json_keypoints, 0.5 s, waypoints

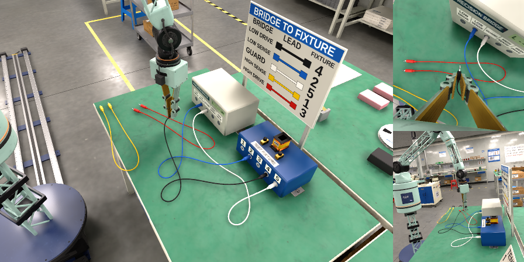R 571 506 95, 0 -2 -100, 99 -17 1, 11. Base. Camera 1057 -214 841, -32 63 -71, 89 46 1
{"arm": {"points": [570.8, 508.3, 214.6, 555.7, 508.9, 94.6, 586.6, 503.5, 94.7]}, "base": [0.0, 0.0, 0.000]}

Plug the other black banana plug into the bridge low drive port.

{"arm": {"points": [554.3, 622.7, 200.6, 546.1, 627.6, 80.5, 563.1, 617.1, 80.6]}, "base": [0.1, 0.0, 0.001]}
